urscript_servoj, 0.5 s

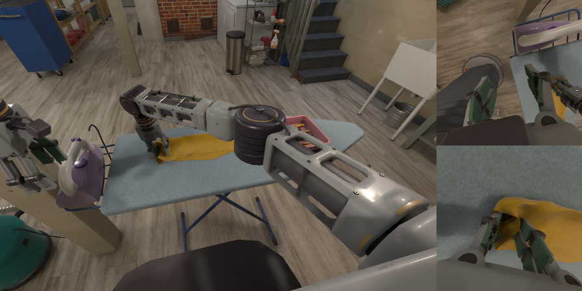R joints 81 -9 -90 41 79 -89 51, 660 95 901, 0 -11 -99, -1 -99 11, 39. L joints 103 75 -87 125 -79 100 -36, 438 302 1110, 1 0 -100, 100 4 1, 70. Torso joints 360. Camera 106 -15 1447, 69 -16 -71, -22 -98 0
servoj([1.4105, -0.1635, -1.5694, 0.7077, 1.3771, -1.5501, 0.8910]) # right
rq_move(166) # right
servoj([1.7987, 1.3015, -1.5196, 2.1802, -1.3746, 1.7477, -0.6314]) # left
rq_move(95) # left
set_torso([0.360])

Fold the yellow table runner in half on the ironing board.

servoj([1.4248, -0.1304, -1.6025, 0.7990, 1.4165, -1.5469, 0.8818]) # right
rq_move(159) # right
